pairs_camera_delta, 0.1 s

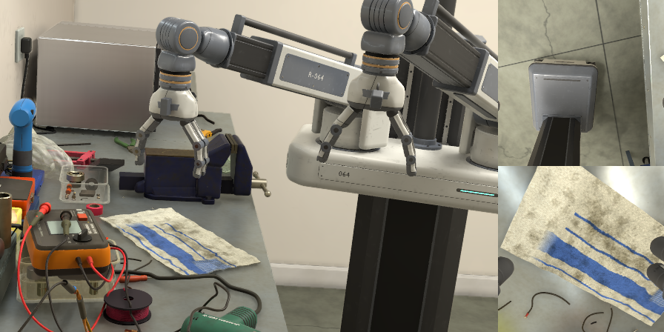R -152 -6 1596, -9 96 26, 94 17 -29, 108, tips 0 -63 146, 12 62 147, -12 62 147. L 199 -10 1394, -9 96 26, -98 -14 16, 126, tips 0 75 145, 12 -74 147, -12 -74 147. Camera 1456, 9 -96 -26

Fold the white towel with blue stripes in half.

R: position x=+7 y=+20 z=-11 rotation rx=-1.4 ry=+8.1 rz=+2.3 grip=-15 thumb thumb_x=+0 thumb_y=+6 thumb_z=+0 index index_x=+0 index_y=-11 index_z=+0 middle middle_x=+0 middle_y=-11 middle_z=+0 | L: position x=+0 y=+0 z=+0 rotation rx=+0.0 ry=+0.0 rz=+0.1
